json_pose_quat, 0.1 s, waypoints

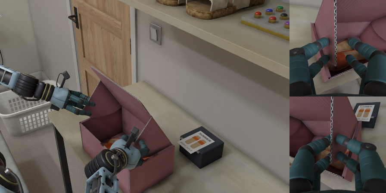R 487 -185 1092, 79 43 -44, 33 -90 -28, 0, tips 19 -9 131, 19 4 129, -19 4 129, -19 -8 132. L 485 92 1097, 75 -48 -46, -39 -88 28, 32, tips 18 25 131, 19 -24 131, -19 -24 131, -19 24 131. Base. Camera 34 -775 1741, 54 66 -53, 77 -63 0
{"right": {"position": [0.487, -0.185, 1.092], "rotation": [0.208, -0.844, -0.078, -0.488], "gripper": 0.000, "thumb": [0.019, -0.009, 0.131], "index": [0.019, 0.004, 0.129], "middle": [-0.019, 0.004, 0.129], "ring": [-0.019, -0.008, 0.132]}, "left": {"position": [0.485, 0.092, 1.097], "rotation": [0.223, 0.847, -0.105, 0.470], "gripper": 0.032, "thumb": [0.018, 0.025, 0.131], "index": [0.019, -0.024, 0.131], "middle": [-0.019, -0.024, 0.131], "ring": [-0.019, 0.024, 0.131]}, "base": [0.000, 0.000, 0.000]}

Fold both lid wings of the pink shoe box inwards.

{"right": {"position": [0.487, -0.184, 1.093], "rotation": [0.214, -0.845, -0.077, -0.484], "thumb": [0.019, 0.018, 0.114], "index": [0.019, -0.027, 0.107], "middle": [-0.019, -0.027, 0.107], "ring": [-0.019, 0.033, 0.098]}, "left": {"position": [0.472, 0.104, 1.113], "rotation": [0.240, 0.852, -0.174, 0.432], "gripper": 0.067, "thumb": [0.018, 0.039, 0.131], "index": [0.019, -0.042, 0.131], "middle": [-0.019, -0.045, 0.131], "ring": [-0.019, 0.039, 0.131]}}
